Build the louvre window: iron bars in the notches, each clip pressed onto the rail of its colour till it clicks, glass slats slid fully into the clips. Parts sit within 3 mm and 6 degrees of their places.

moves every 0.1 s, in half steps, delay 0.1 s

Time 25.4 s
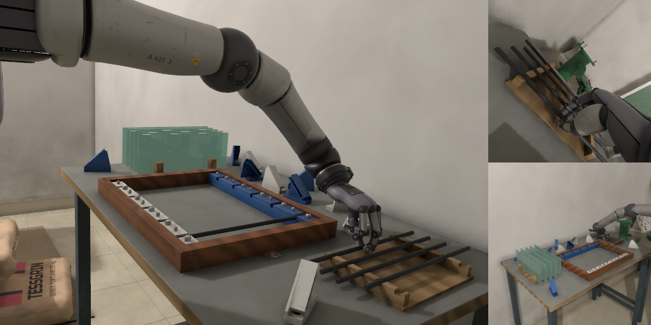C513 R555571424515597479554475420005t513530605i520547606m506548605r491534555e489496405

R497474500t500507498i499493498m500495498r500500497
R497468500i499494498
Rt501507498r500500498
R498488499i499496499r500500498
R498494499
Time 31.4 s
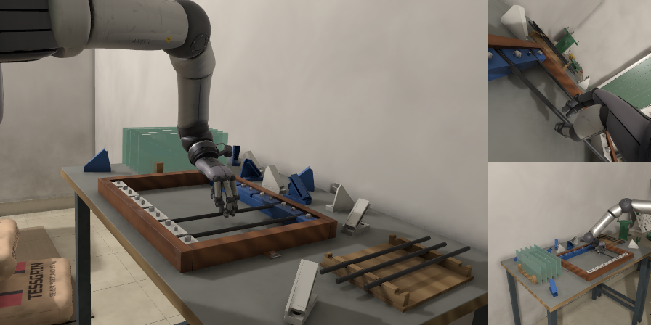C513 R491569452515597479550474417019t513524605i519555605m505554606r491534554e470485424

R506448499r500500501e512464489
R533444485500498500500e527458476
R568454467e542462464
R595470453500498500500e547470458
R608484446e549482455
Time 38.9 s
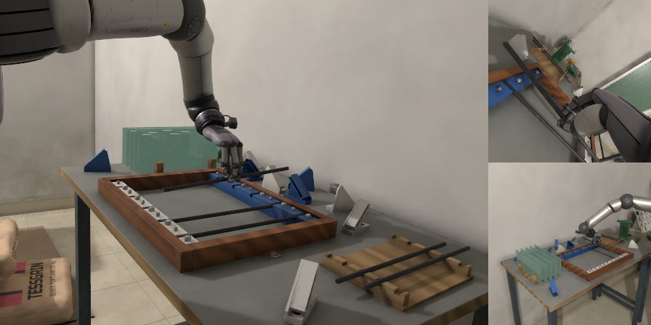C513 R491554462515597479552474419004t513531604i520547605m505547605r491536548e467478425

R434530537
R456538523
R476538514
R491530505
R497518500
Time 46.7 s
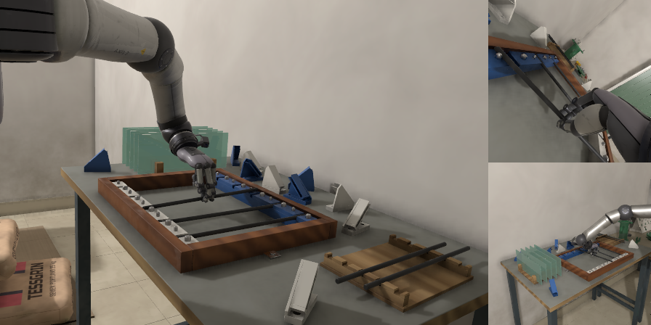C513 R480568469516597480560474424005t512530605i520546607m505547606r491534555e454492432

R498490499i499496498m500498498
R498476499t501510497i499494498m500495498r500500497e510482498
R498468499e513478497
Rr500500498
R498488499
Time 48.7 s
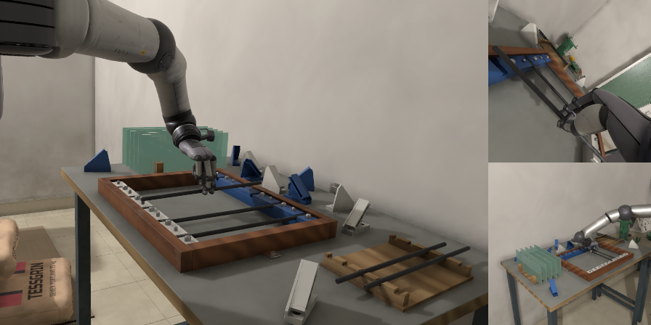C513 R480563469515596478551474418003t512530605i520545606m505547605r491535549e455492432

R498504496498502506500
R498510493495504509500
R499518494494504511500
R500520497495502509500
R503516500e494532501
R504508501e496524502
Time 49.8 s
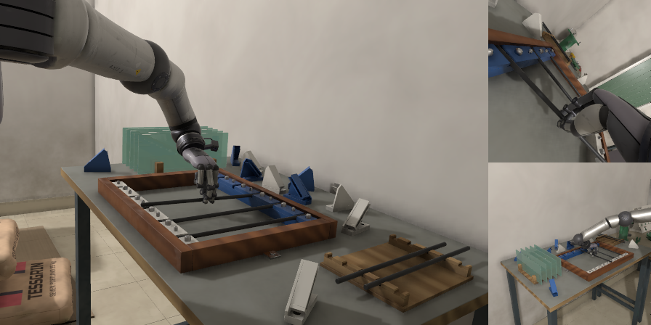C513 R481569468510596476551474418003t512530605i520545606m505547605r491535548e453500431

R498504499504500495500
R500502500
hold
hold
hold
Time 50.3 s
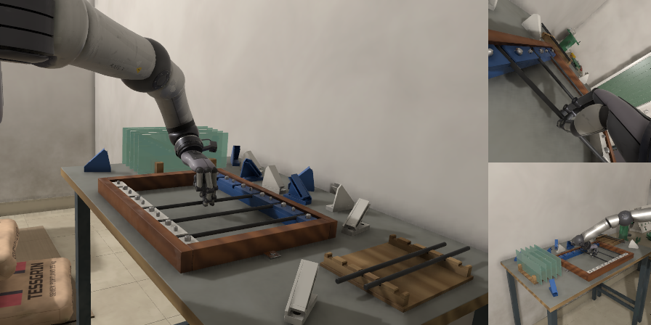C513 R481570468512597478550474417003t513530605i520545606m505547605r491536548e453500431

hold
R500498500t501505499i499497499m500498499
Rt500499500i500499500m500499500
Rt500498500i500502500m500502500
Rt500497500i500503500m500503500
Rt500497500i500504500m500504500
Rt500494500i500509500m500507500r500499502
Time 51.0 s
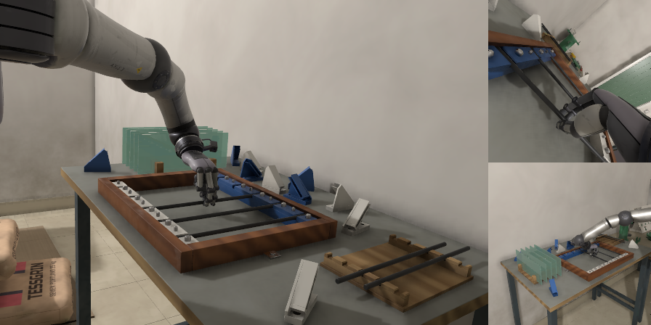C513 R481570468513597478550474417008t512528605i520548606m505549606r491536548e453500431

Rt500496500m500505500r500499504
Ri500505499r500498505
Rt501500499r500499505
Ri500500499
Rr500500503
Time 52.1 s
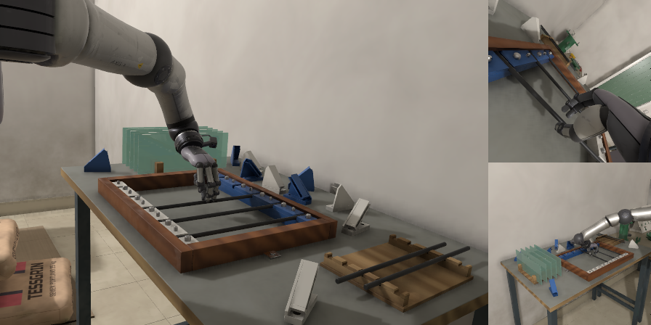C513 R480566469513597478550474418019t513524604i520555605m505555606r491534556e454497432

R496440502
R497458500
R498476499
hold
hold
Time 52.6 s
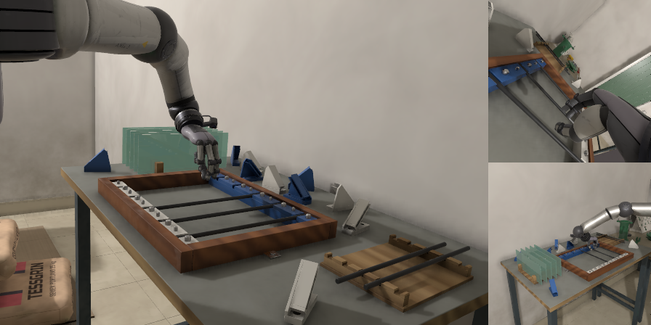C513 R480555470513597478550474417019t513524604i520555605m505555606r491534556e456487432

hold
hold
B507497500
B518491501
B531484502
B541478502
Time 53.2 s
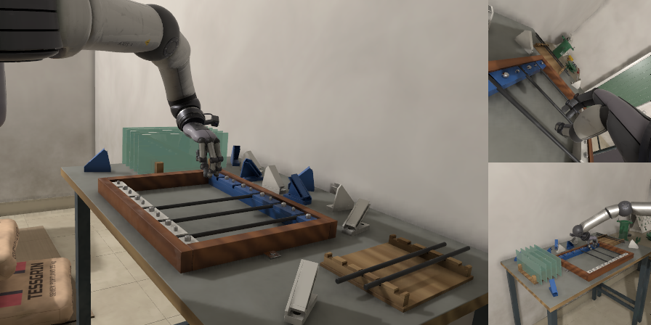C513 R482554471513597478550474417019t513524604i520555605m505555606r491534556e459487433

B548474502
B552472503
B553472503
B550474502
B543478502
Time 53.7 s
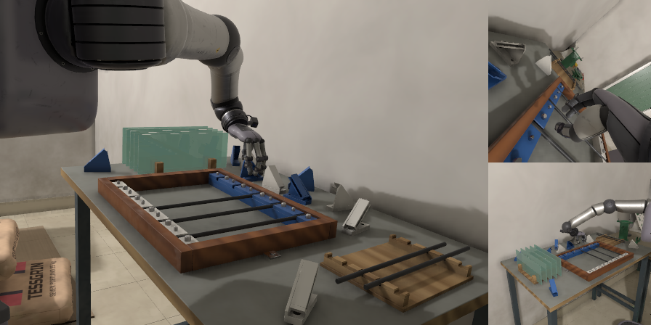C513 R508555486513597478551474418019t513524604i520555605m505555606r491534556e484487448

B534482502
B523488501
B511494501
hold
hold
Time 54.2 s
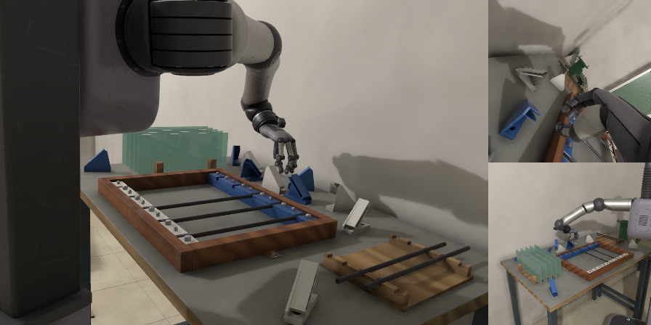C513 R525555496513597478552475418019t513524604i520555605m505555606r491534556e500487457

hold
hold
hold
hold
hold
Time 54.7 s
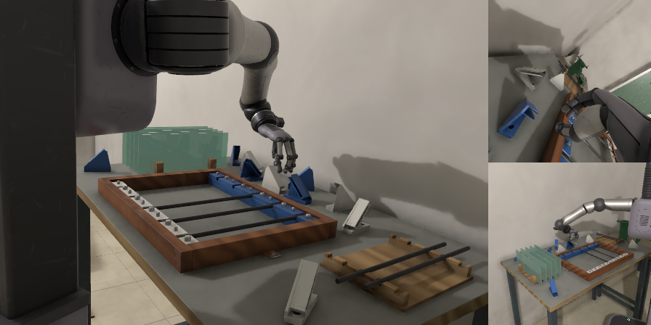C513 R524555496513597478552474418019t513524604i520555605m505555606r491534556e500487457

R508498478
R519498454504498501500
R536498424506498502500e557410464
R551498402507498503500
R559498388508500506500
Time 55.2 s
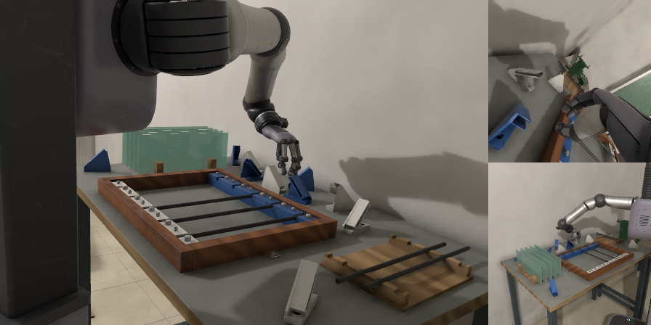C513 R527555489513597480553476418019t513524604i520555605m505555606r491534556e506479454

R563498384508500506500
R564498382508500506500e566434425
R564498382506498505500e564446421
R566498383506498505500e559452417
R566498383506498505500e555458413
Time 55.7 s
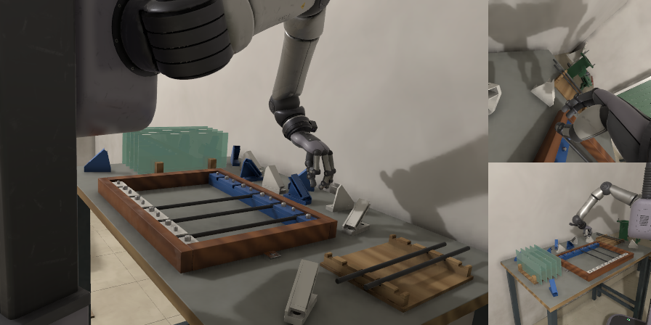C513 R543555462509599487554484418019t513524604i520555605m505555606r491534556e523460435

R564498385508500506500e549464411
R564498385508500506500e543468406
R564498385509500505500e538474405
R564500385507498503500e534478401
R563500387507498503500e528484402
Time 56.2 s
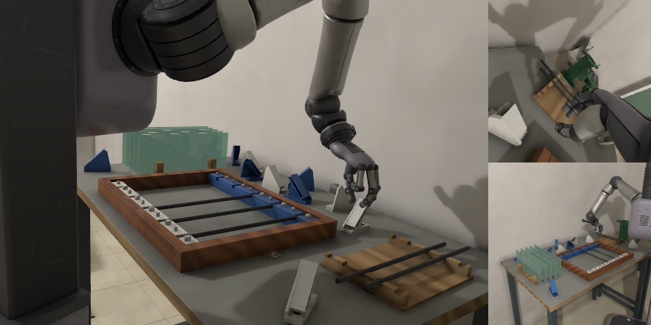C513 R556555439505600493555491417019t513524604i520555605m505555606r491534556e531453418

R561500390506498505500e521488404
R555502400506500505500e515492414
R550506412505500504500e512498428
R541510430503500503500
R531516445
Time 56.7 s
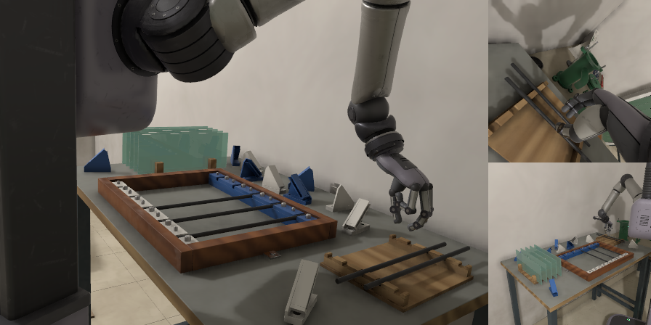C513 R570556415501600499556498417019t513524604i520555605m505555606r491534556e536451398

R518518468503500500500
R508516483
R501510496
hold
hold
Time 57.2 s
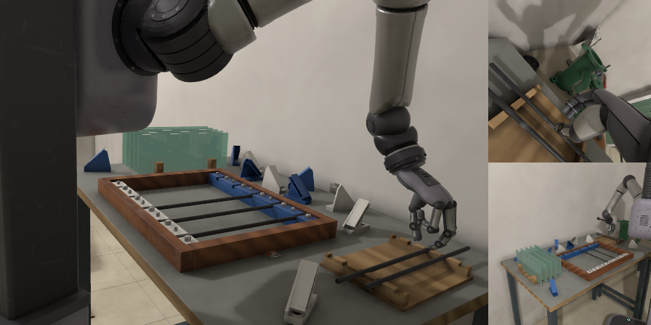C513 R574560408500600500556500417019t513524604i520555605m505555606r491534556e537453394

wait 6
R499500502
hold
hold
hold
R499518504499500502500
R502538507
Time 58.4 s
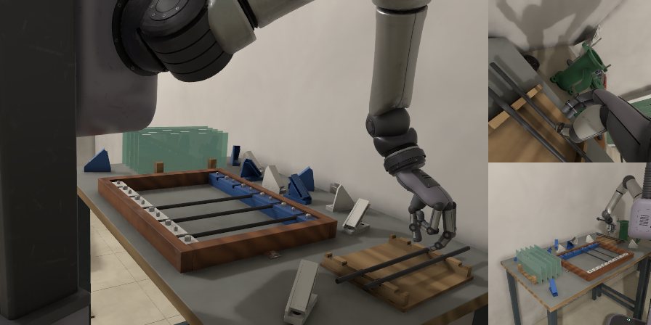C513 R574560408500600500556500417019t513524604i520555605m505555606r491534556e537453394

R503548505e519542518
R502548504e517540514
R500536500
R497524500
hold
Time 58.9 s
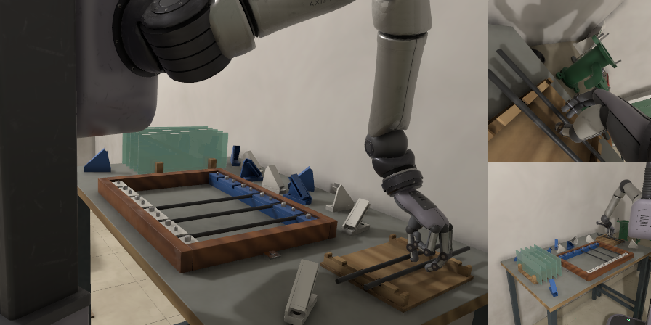C513 R575570409500600500556500417019t513524604i520555605m505555606r491534556e541461398

R499504502
hold
hold
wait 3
Rt500504500i500496500m500494499
hold
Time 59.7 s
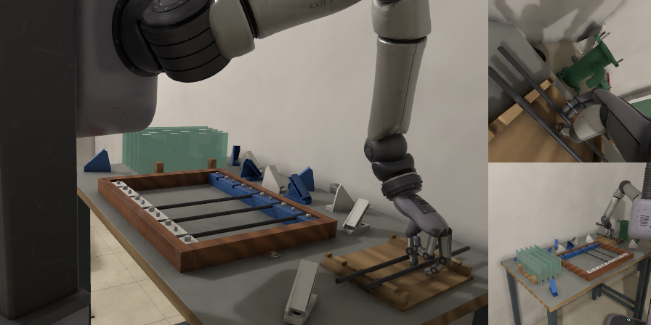C513 R575571409500600500556500417017t513524604i520554605m505553605r491534556e541462398

Ri500496500
Rt500503500i500496500m500495500
Rt500503500i500496500m500501500
Rt500503500i500496500m500501500
Rt499503500i499495500
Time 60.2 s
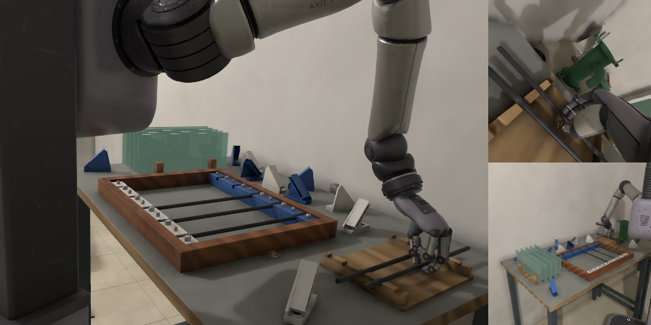C513 R575571409500600500556500417007t513530604i521549605m505550605r491534556e541462398

Rt499504500i499500500
hold
Rt500501500i499497499m500499500
Rt501504499i499493499m500497499r500500499
Rt501505498i499493498r500500497
R497490500t501506498i499493498m500496499
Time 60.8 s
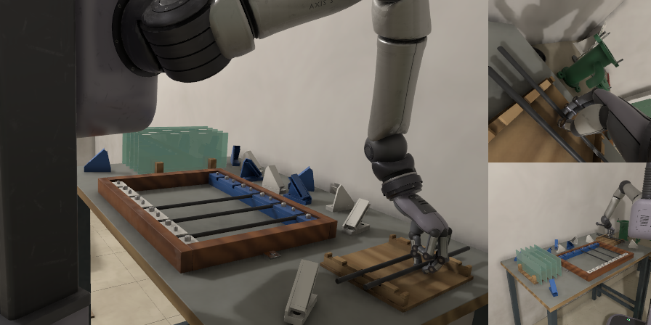C513 R575571409500600500556500417004t513532604i520548606m505549605r491534555e541462398

R497474500t501507498
R497468500r500500498
Rr500500498
R497488500r500500498
hold
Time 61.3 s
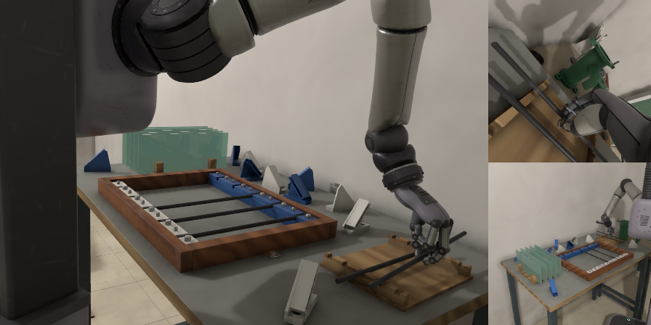C513 R575567409500600500556500417003t512532605i520546606m505548605r492534551e540459397

Rr500501498
hold
R499484502
R497460503
R488436518500488500500r500501499e478456482
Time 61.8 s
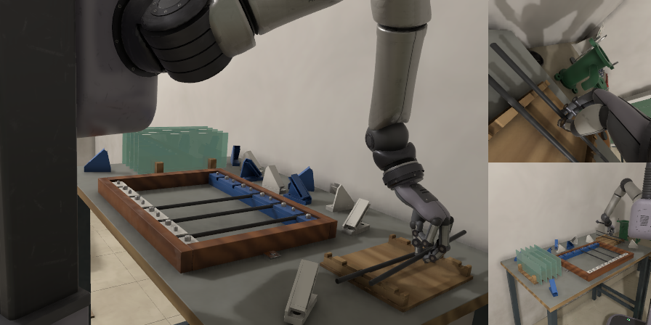C513 R575566409500600500556500417003t512532605i520546606m505548605r491535549e540458397

R472422544500472500500e469444488
R455430572500452500500e465446505
R442454594498438499500e470460527
R436478608498430499500e476476542
R432494612500428500500e483488550
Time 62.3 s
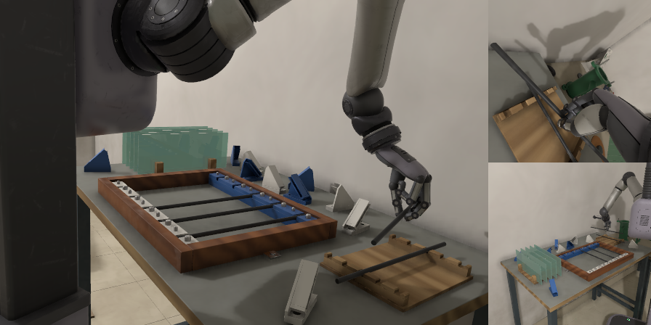C513 R567552422500600500578500438003t512532605i520546606m505548605r491536548e533447397

R430498613502428501500e481492552
R424500611502426501500e481494552
R417500606500426500500e480496551
R413500602500426500500
R410500599502426501500
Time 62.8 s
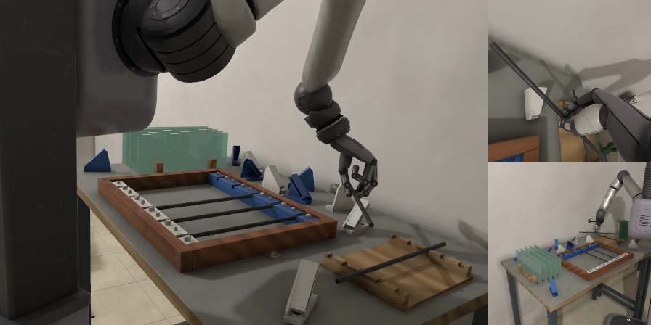C513 R549553449501600499600499496003t512532605i520546606m505548605r491536548e528445411

R403500594502426501500t501508497i500496499
R399500590502428501500
R393500585500428500500
R391500581500428500500
R386500578502428501500
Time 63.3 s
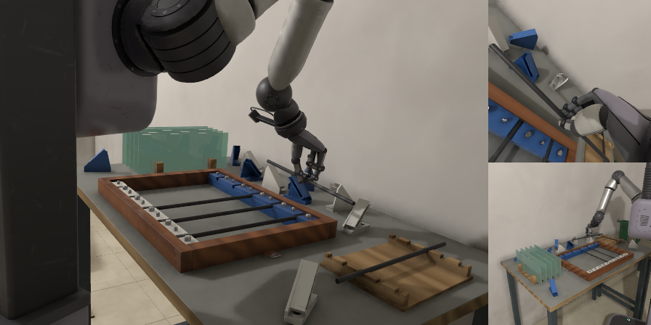C513 R529553468500600499589500545003t512532604i521546606m505549605r491536548e524445420

R384498574502428501500
R384498568502428501500
R384500564502428501500e469506542
R385500559502428501500
R388500553500426500500
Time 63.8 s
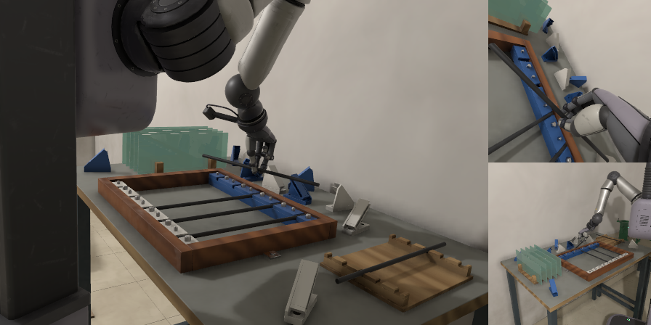C513 R504553484500600500552500586003t512532604i521546606m505549605r491536548e517446430

R390500547500426500500
R391500540502426501500e472512531
R391500536502428501500e473514530
R392500531500428500500e486522527
R395502528500428500500t502507498i498496498m499496498e496532527
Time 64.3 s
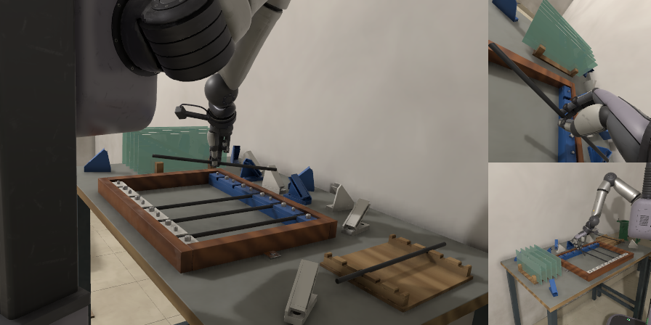C513 R477554495500600500492500600003t512532604i521546606m505549605r491536548e510450439

R402506526502430501500e500538528
R410516525502436501500e492544535
R427526521502450501500e494548533
R447538514502466501500e498556532
R469540506500480500500e508554522
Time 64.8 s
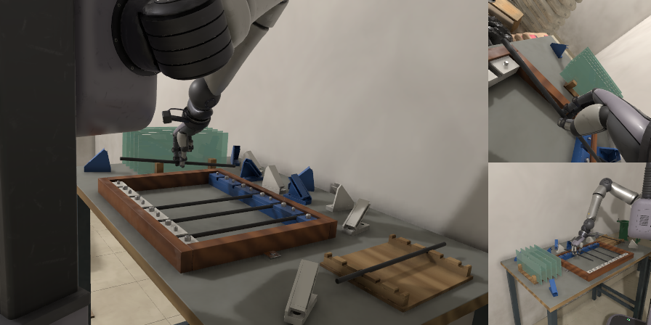C513 R459559500500600500450500586003t513532604i520546605m505548605r491536548e508459446

R486534502e509542515
R497522500e509528508
Rm500498499e506514502
hold
hold
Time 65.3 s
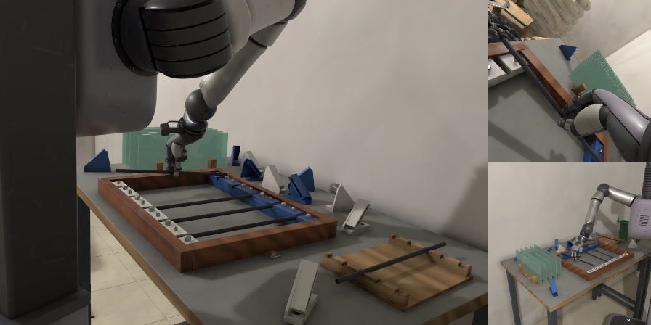C513 R458564500500600500446500584003t513532604i520546605m505548605r491536548e510465448

R498498499
hold
hold
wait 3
Rt500507498
hold
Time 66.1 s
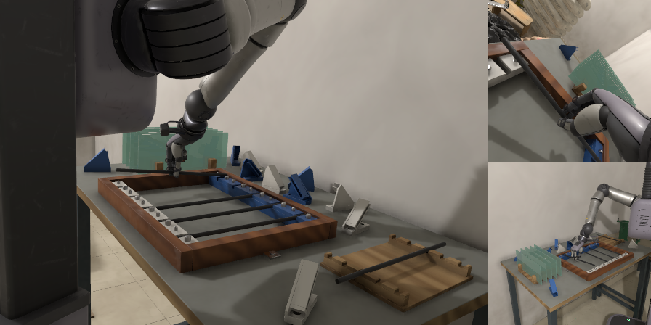C513 R458564500500600500446500584003t513532604i520546605m505548605r491536548e510465448

hold
R500498497506502492500
R499498494511504486500e499500502
R499500494514506480500
R498498496514506480500
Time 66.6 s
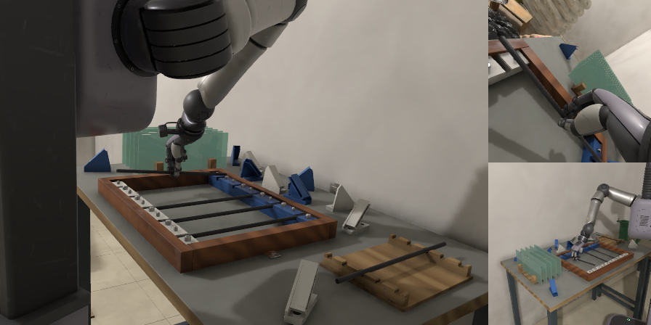C513 R458564500504600503447499585002t512532604i520546605m505548605r491536548e510466448

R497498495511506483500
R498498496509504489500
R500500497505502494500
hold
hold
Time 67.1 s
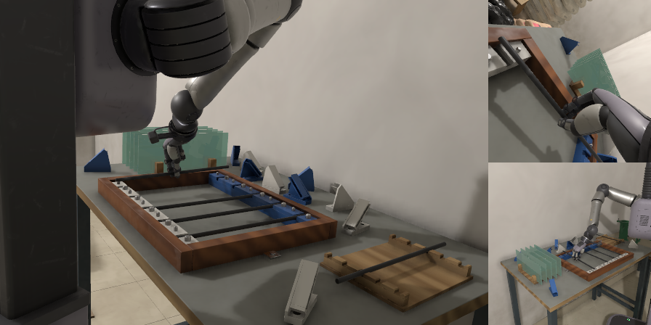C513 R458564500515598510450498587002t512532604i520546605m505548605r491536548e508466449

hold
hold
R502506501498496499500
R505514504497494500500
R503520503498494499500
R497518500501496498500
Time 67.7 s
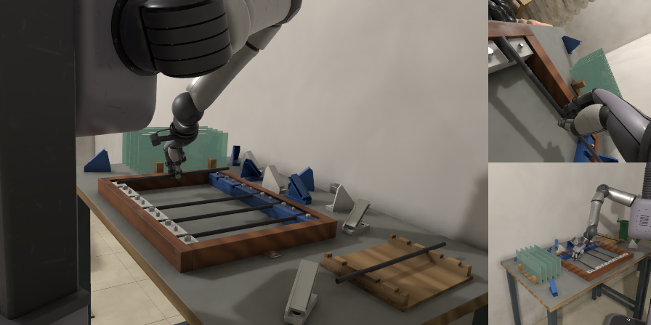C513 R459566500515598510448499586002t512532604i520546605m505548605r491536548e508466450

R493512497
R491508495i500497500
R494506495499500502500
R495506496497500503500
R498506499496500505500
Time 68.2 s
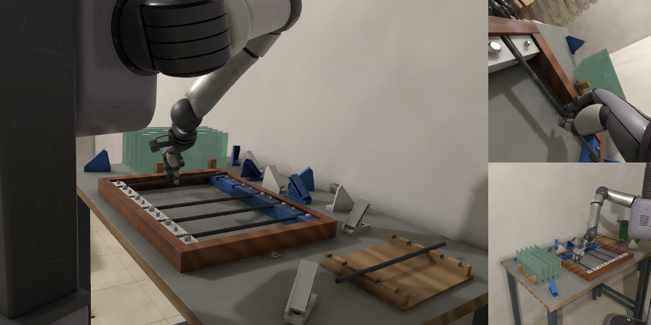C513 R458568500515598510447499585002t512533604i521546606m505549605r491536548e508470451

R500506500496500505500
R500506500496500505500
R500504500496500505500
hold
hold
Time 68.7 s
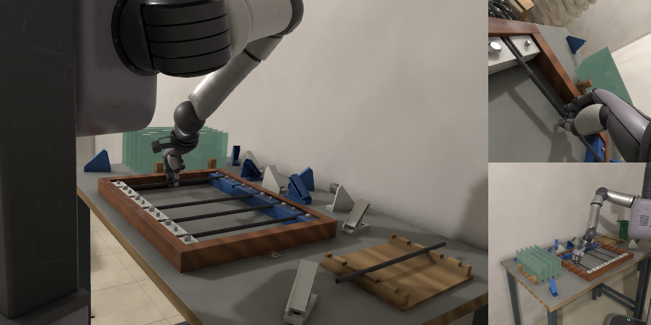C513 R458570500512599507447500585002t512533604i521546606m505549605r491536548e509471451

Ri499496498
hold
hold
Rt500503499i499498500m500498500
Rt500499500i500500501m500500501
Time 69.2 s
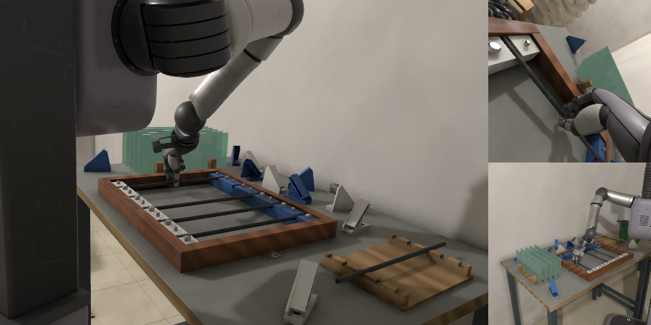C513 R458570500511599507447500585002t512533604i521546606m505549605r491536548e509471451

Rt500498500i500501500m500501500
Rt500497500i500502499m500503499
Rt500496500i500504499m500504499
Rt500494500i500510499m500507500r500499502
Ri499508499m500504500r500499504
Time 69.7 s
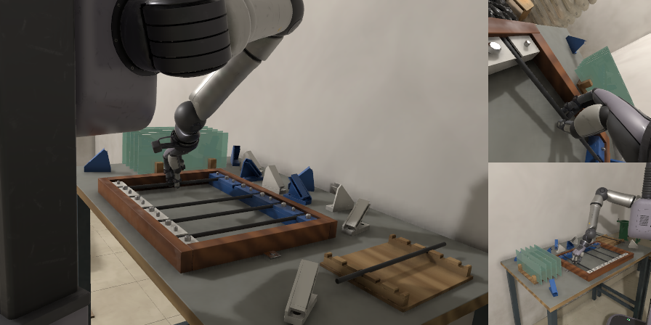C513 R458570500511599507447500585010t512529604i521550606m505552605r491536548e509471451

Ri499504500m500501500r500499505
Rr500499504
Ri500499500r500499503
R497488497
R495466496i500499500
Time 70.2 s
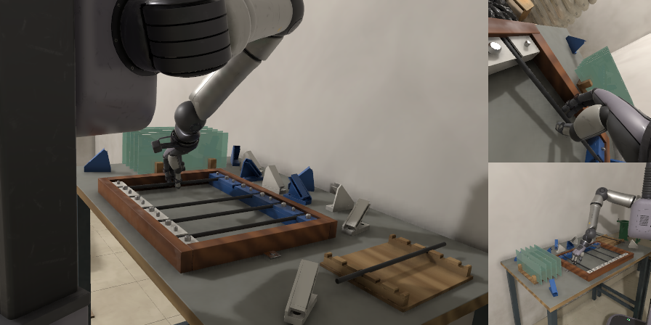C513 R458570500511599507447500585018t512525604i520555605m505555605r492534554e509471451

R506448492502510501500r500500501
R528444487502528501500e514450473
R555456483500546503500e525462469
R574474478499560502500
R585488474499568502500
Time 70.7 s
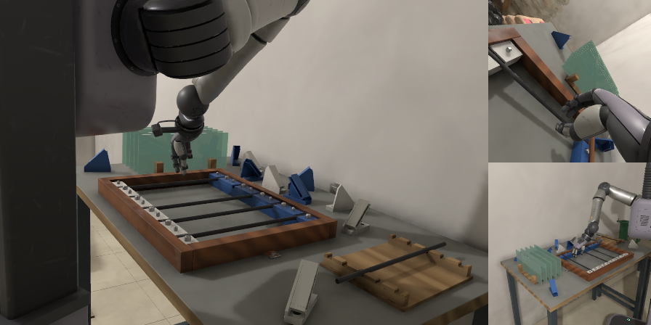C513 R464560497511599506464499593018t512525604i520555606m505555605r492534555e511463446

R589494472499572502500
R592496472500572503500
R592496469500572503500
R594496466500572503500
R595496461500572503500
